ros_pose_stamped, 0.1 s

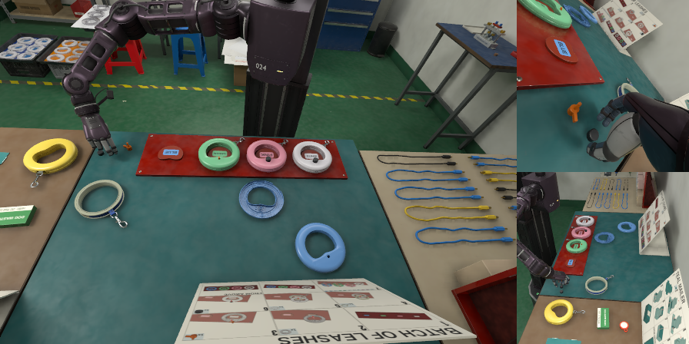R 434 -440 24, 0 0 -100, 64 77 0, 34, tips 13 16 105, 20 63 105, 5 62 105, -8 34 55, -18 33 50. Base. Camera 864 138 648, -63 -11 -77, -28 95 10
pose: {position: {x: 0.4338, y: -0.4396, z: 0.0245}, orientation: {x: 0.342, y: 0.940, z: 0.000, w: 0.001}}
gripper: {position: 0.0339}
thumb: {thumb_x: 0.0127, thumb_y: 0.0160, thumb_z: 0.1048}
index: {index_x: 0.0201, index_y: 0.0628, index_z: 0.1054}
middle: {middle_x: 0.0055, middle_y: 0.0622, middle_z: 0.1054}
ring: {ring_x: -0.0080, ring_y: 0.0342, ring_z: 0.0550}
little: {little_x: -0.0182, little_y: 0.0332, little_z: 0.0497}
base: {forward: 0.0000, left: 0.0000, turn_left: 0.000}

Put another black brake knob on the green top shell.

pose: {position: {x: 0.4338, y: -0.4398, z: 0.0148}, orientation: {x: 0.342, y: 0.940, z: 0.000, w: 0.002}}
gripper: {position: 0.0337}
thumb: {thumb_x: 0.0129, thumb_y: 0.0162, thumb_z: 0.1048}
index: {index_x: 0.0201, index_y: 0.0626, index_z: 0.1054}
middle: {middle_x: 0.0055, middle_y: 0.0627, middle_z: 0.1054}
ring: {ring_x: -0.0080, ring_y: 0.0342, ring_z: 0.0551}
little: {little_x: -0.0181, little_y: 0.0332, little_z: 0.0497}
